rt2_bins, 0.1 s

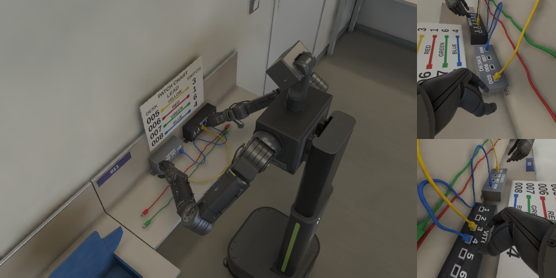R 529 -139 84, 69 -27 -67, 35 94 -1, 16, tips 13 19 104, 13 59 105, 5 37 62, -9 34 55, -18 33 50. L 529 254 85, 66 28 -69, -41 91 -3, 16, tips 12 -20 104, 12 -60 105, 5 -37 62, -8 -33 56, -18 -33 50. Base. Camera -285 932 1554, 39 -51 -77, -80 -59 -2

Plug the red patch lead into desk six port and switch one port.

0 126 125 129 128 128 114 203 128 128 128 128 128 128 128 128 128 128 128 128 128 128 128 126 136 128 129 128 142 204 128 128 128 128 128 128 128 128 128 128 128 128 128 128 128 128 128 128
